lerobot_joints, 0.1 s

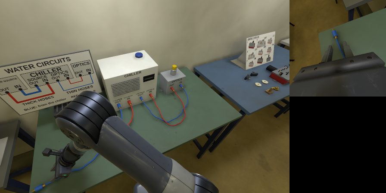R joints -59 57 89 -88 -32 -128, 245 543 72, -20 69 -70, 96 27 -1, 35. Torso joints 595. Base. Camera 21 146 772, 69 -8 -72, -11 -99 0
{"j1.pos": -59.4, "j2.pos": 56.9, "j3.pos": 89.1, "j4.pos": -88.3, "j5.pos": -31.7, "j6.pos": -128.0, "grip.pos": 32, "t1.pos": 595.0, "forward.pos": 0.0, "left.pos": 0.0, "turn_left.pos": 0.0}

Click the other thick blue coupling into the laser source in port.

{"j1.pos": -61.6, "j2.pos": 61.5, "j3.pos": 84.5, "j4.pos": -87.6, "j5.pos": -35.1, "j6.pos": -131.5, "grip.pos": 32, "t1.pos": 595.0, "forward.pos": 0.0, "left.pos": 0.0, "turn_left.pos": 0.0}
